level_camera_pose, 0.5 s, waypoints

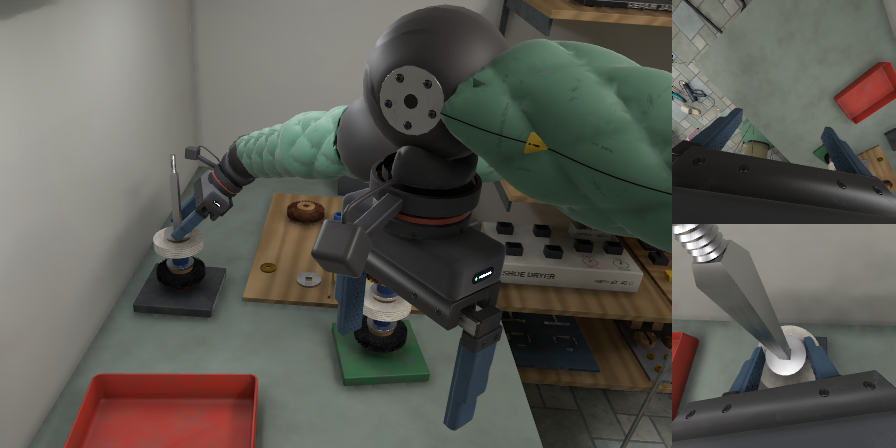R -283 609 1076, -69 70 -17, -24 0 97, 55. L 67 302 349, 0 100 0, -61 0 79, 110. Base. Camera 777, 3 48 88, 100 -6 0
R429652519431570483476500597055 L517575337500600500439500579110 B500500500

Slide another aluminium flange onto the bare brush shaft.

R429652519431570483476500597068 L517576337500600500439500579110
